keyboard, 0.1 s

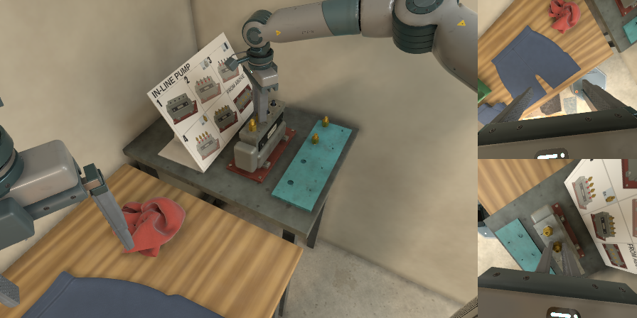R 34 582 736, 0 100 0, -37 0 93, 21. L -227 358 170, 0 100 0, 87 0 50, 128. Base. Camera 752, -4 72 69, 100 5 0

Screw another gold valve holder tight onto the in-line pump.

R> e1 x21
